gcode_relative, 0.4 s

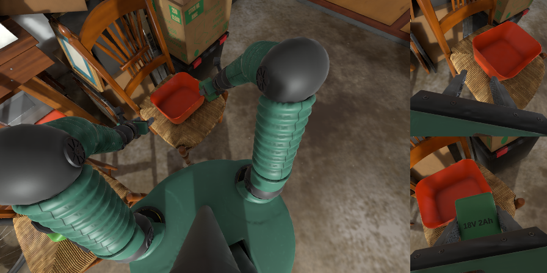R 546 -217 709, 53 11 -84, 20 -98 0, 70. L 502 123 692, 62 -25 -74, -38 -92 0, 54. Base. Head -21 69. Camera 85 -21 1339, 34 -13 -93, -36 -93 0

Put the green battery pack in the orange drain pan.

T1 G91 G1 X42.0 Y75.5 Z-31.7 A-0.5 B2.6 C3.1 S60.0
T2 G91 G1 X-0.1 Y-0.3 Z0.1
